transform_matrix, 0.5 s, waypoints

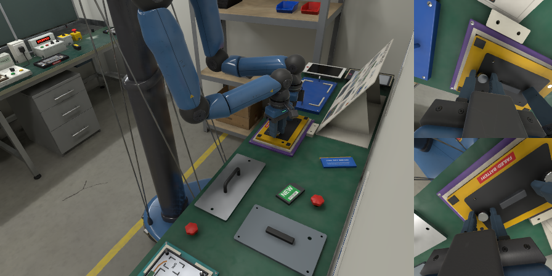R 390 12 846, 0 0 -100, 68 73 0, 31. L 435 136 847, 0 0 -100, -12 -99 0, 31. Base. Camera 400 -912 1537, -24 75 -61, 97 24 -9
right matrix: -0.729 0.684 0.002 0.390 0.684 0.729 -0.001 0.012 -0.002 0.001 -1.000 0.846; gripper: 0.031
left matrix: 0.993 -0.118 0.001 0.435 -0.118 -0.993 -0.001 0.136 0.001 0.000 -1.000 0.847; gripper: 0.031
base: 0.000 0.000 0.000

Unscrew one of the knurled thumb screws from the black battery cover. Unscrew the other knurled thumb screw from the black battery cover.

right matrix: 0.366 0.931 0.000 0.390 0.931 -0.366 -0.002 0.011 -0.002 0.001 -1.000 0.846
left matrix: 0.264 -0.964 -0.001 0.435 -0.964 -0.264 -0.002 0.136 0.001 0.001 -1.000 0.846
